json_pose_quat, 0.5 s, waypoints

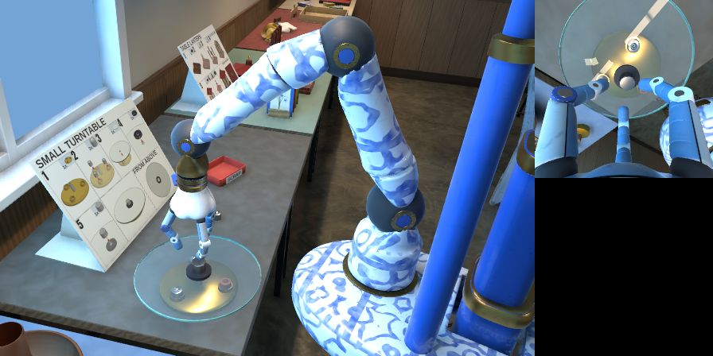R 423 173 126, -1 -1 -100, -87 -49 1, 49, tips 0 -33 147, 28 16 147, -28 16 146. Base. Camera -69 815 770, 39 -77 -51, -87 -48 6
{"arm": {"position": [0.423, 0.173, 0.126], "rotation": [0.004, 0.863, -0.504, -0.001], "gripper": 0.049, "thumb": [0.000, -0.033, 0.147], "index": [0.028, 0.016, 0.147], "middle": [-0.028, 0.016, 0.146]}, "base": [0.000, 0.000, 0.000]}

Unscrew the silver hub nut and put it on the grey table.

{"arm": {"position": [0.416, 0.168, 0.074], "rotation": [0.005, 0.863, -0.504, -0.001], "gripper": 0.038, "thumb": [0.000, -0.027, 0.147], "index": [0.024, 0.014, 0.147], "middle": [-0.024, 0.014, 0.146]}}
